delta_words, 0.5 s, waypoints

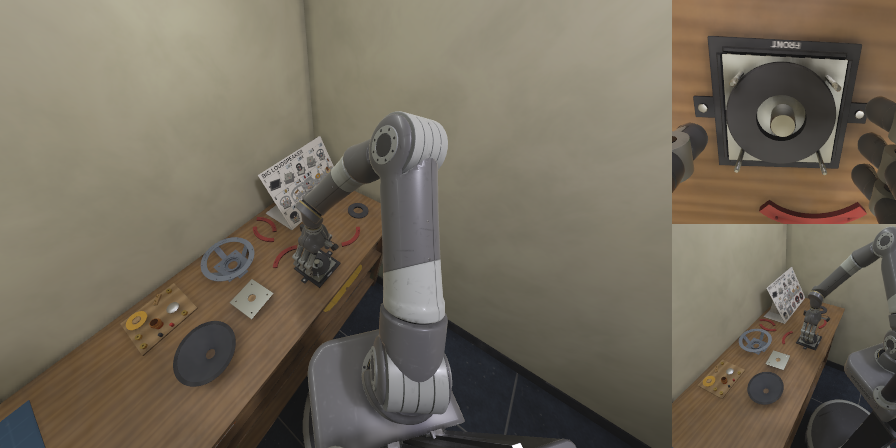R -81 787 508, -2 100 -1, -61 -2 -79, 119, tips 0 -72 176, 30 70 178, 0 70 178, -30 70 178. Base. Camera 865, 0 75 66, 100 0 0

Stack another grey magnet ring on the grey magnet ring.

R up 26 tipaway 0 close 1t500500500i500501500m500500500r500501500 B500500500
